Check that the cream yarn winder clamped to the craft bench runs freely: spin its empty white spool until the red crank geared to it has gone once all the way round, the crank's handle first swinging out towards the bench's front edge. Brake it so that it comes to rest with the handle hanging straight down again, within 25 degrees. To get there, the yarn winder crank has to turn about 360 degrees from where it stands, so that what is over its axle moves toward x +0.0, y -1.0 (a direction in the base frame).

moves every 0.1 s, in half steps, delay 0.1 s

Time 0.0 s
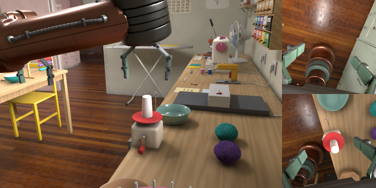C518 R504550456500600500595500470138e502497368 L385564499500600500595500470138e296509507

hold
R498486494
R495468484502500500460
R490470462504500498460
R483496433504500498460 L498498498
R480532413504500498460
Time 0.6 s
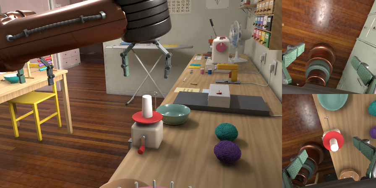C518 R504547455500600501595500470132e501494365 L385564499500600500595500470138e296509507

R478560407504502500460
R478578411506502500460
R480586417
R481594423506502498500
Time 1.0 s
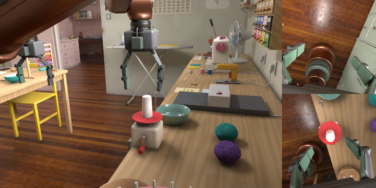C518 R501554441501600503595500470097e491473351 L385564499500600500595500470138e296509507

R485598429 L500500500
R487600439506500498500
R488596449
R490586465504500500500
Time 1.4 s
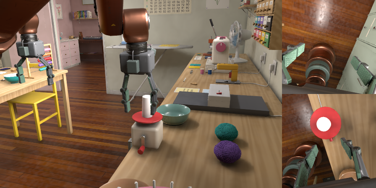C518 R498570430502600506595500469076e483463347 L385564499500600500595500470138e296509507

R493572478504500500500
R496552490
R498530496
hold
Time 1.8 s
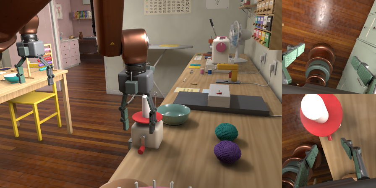C518 R497582425502600508595500469076e484463348 L385564499500600500595500470138e296509507

hold
hold
R500504500500500498460
R504532504
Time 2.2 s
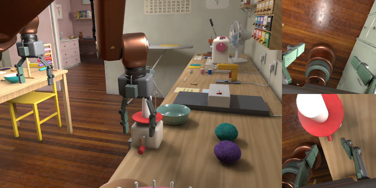C518 R497584425502600508595500469076e485464348 L385564499500600500595500470138e296509507

R506562508
R507584512
R507586512
R504574508
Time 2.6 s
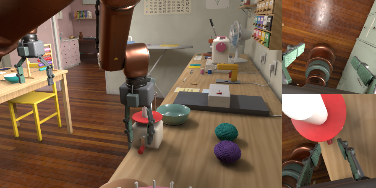C518 R498593426503600508595500469051e489470350 L385564499500600500595500470138e296509507

R502556506
R500536502
hold
hold
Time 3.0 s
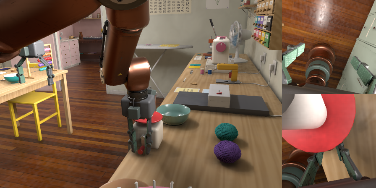C518 R498602427503600508595500469036e494479352 L385564499500600500595500470138e296509507

R500500500500500500478
hold
hold
hold
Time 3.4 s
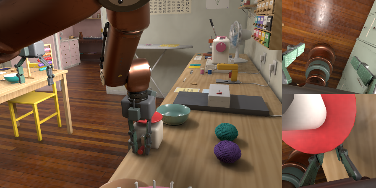C518 R498603427503600508595500469027e494480352 L385564499500600500595500470138e296509507

hold
hold
R498498500
R488492503500498500495
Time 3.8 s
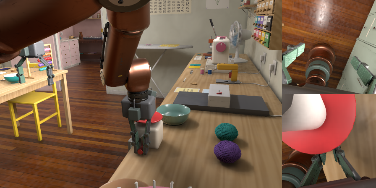C518 R499603427503600508595500469018e494480352 L385564499500600500595500470138e296509507

R474488507
R459480512500500500504
R453476514
R455474514
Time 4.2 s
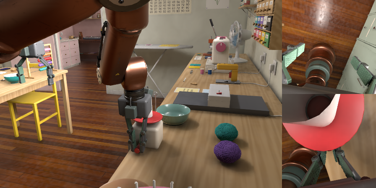C518 R494601429503600508595500470018e494480352 L385564499500600500595500470138e296509507

R457470512
R464470510
R474470507
R482468503
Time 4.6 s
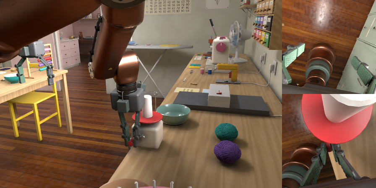C518 R490597430504600508595499469018e494479352 L385564499500600500595500470138e296509507

R488464501
R498460500
R506462496
R516464495
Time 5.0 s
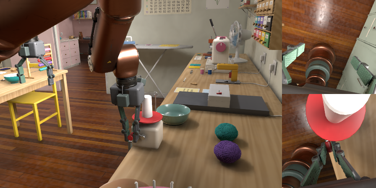C518 R491591430503600508595499470018e491473351 L385564499500600500595500470138e296509507

R526466491
R537472488
R545480486500500498500
R551494484
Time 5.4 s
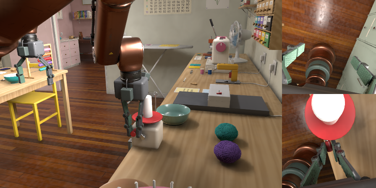C518 R494587429502600509595501470019e489470350 L385564499500600500595500470138e296509507

R553506482
R553514482
R553520482
R545524484
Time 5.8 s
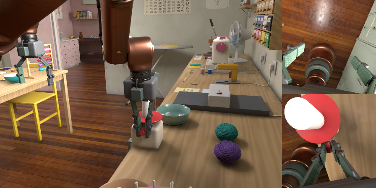C518 R502587427502600509595501470017e487468350 L385564499500600500595500470138e296509507

R541524486
R535524488
R527528489
R518528493
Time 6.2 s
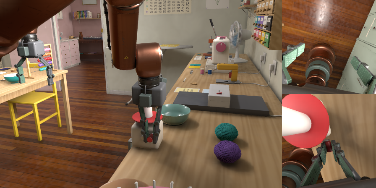C518 R507592425502600509595501470018e489470350 L385564499500600500595500470138e296509507

R512530495
R504534498
R494536500
R484534503
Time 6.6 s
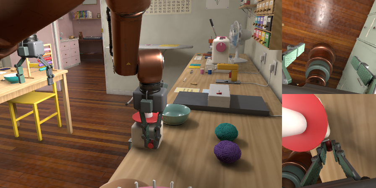C518 R507596425502600509595501469018e491473351 L385564499500600500595500470138e296509507

R474532507
R464528508
R455520512
R453512512
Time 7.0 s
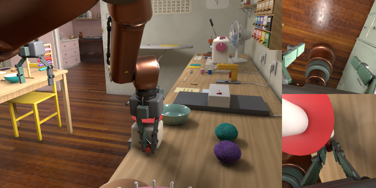C518 R504601426503600508595499470019e493477351 L386564499500600500595500470138e297509507

R458504510
R472500507
R480498505
hold
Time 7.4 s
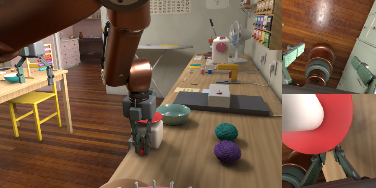C518 R499602427503600508595500470019e494480352 L385564499500600500595500470138e296509507

hold
hold
hold
hold
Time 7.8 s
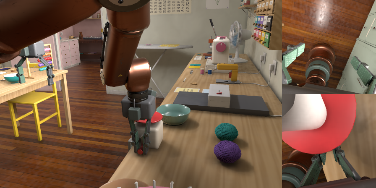C518 R498602427503600508595500470018e494480352 L385564499500600500595500470138e296509507

hold
hold
R496498500500500500515
hold
hold
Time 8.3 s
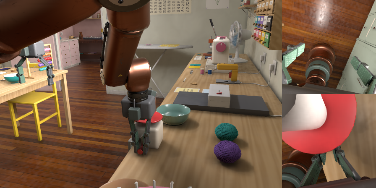C518 R498602427503600508595500470019e494480352 L385564499500600500595500470138e296509507

hold
hold
hold
R498490500500500500540
